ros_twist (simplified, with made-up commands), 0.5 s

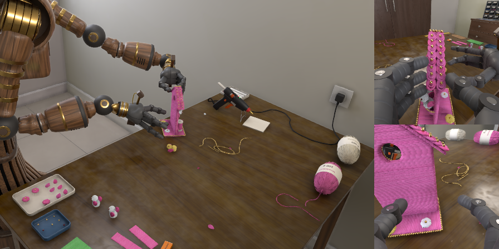R 528 -315 86, 93 -26 -24, -27 -96 0, 70, tips 0 -51 145, 23 102 129, 0 37 147, -23 103 129. L 611 -205 149, -24 -97 -10, -97 24 -2, 24, tips 0 21 145, 23 -20 146, 0 -21 147, -23 -20 146. Camera 69 -1421 814, 39 76 -53, 91 -40 9

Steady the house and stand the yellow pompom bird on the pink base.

right_twist: {linear: {x: -0.019, y: -0.064, z: -0.012}, angular: {x: 0.09, y: 0.35, z: -0.14}}
right_gripper: {position: 0.046}
right_thumb: {thumb_x: 0.000, thumb_y: 0.027, thumb_z: 0.000}
right_index: {index_x: 0.000, index_y: 0.000, index_z: 0.000}
right_middle: {middle_x: 0.000, middle_y: -0.005, middle_z: 0.000}
right_ring: {ring_x: 0.000, ring_y: 0.000, ring_z: 0.000}
left_twist: {linear: {x: 0.000, y: 0.000, z: 0.000}, angular: {x: 0.00, y: 0.00, z: 0.00}}
left_gripper: {position: 0.024}
left_thumb: {thumb_x: 0.000, thumb_y: 0.003, thumb_z: 0.003}
left_index: {index_x: 0.000, index_y: 0.000, index_z: 0.000}
left_middle: {middle_x: 0.000, middle_y: 0.000, middle_z: 0.002}
left_ring: {ring_x: 0.000, ring_y: 0.000, ring_z: 0.000}
